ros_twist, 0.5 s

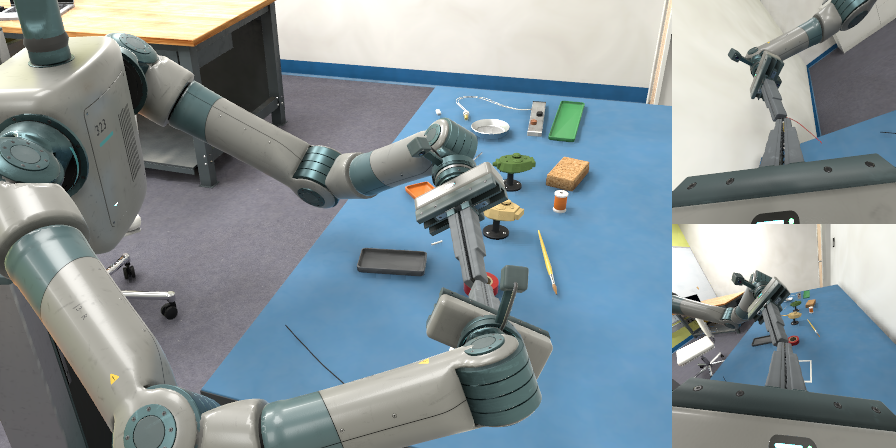R 692 -300 226, 7 95 -31, 91 -19 -36, 1. L 689 -257 223, 7 -95 -31, -83 12 -55, 3. Base. Camera 576 -1052 787, -8 85 -51, 100 6 -5

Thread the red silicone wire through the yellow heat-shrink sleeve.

right_twist: {linear: {x: 0.016, y: 0.091, z: -0.132}, angular: {x: -0.14, y: -0.27, z: 0.03}}
right_gripper: {position: 0.005}
left_twist: {linear: {x: 0.026, y: 0.086, z: -0.127}, angular: {x: 0.16, y: 0.44, z: -0.02}}
left_gripper: {position: 0.005}
cmd_vel: {linear: {x: 0.000, y: 0.000}, angular: {z: 0.000}}
